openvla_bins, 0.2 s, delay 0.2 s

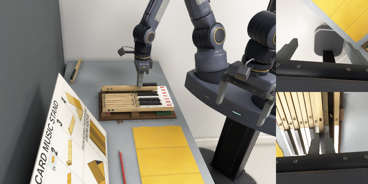R 8 -40 1109, -7 84 54, -14 -54 83, 10. L 274 48 679, -7 84 54, -68 -44 59, 110. Base. Camera 1444, 7 -84 -54

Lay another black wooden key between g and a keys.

127 136 134 128 128 128 0 128 128 128 128 128 128 255 128 128 128
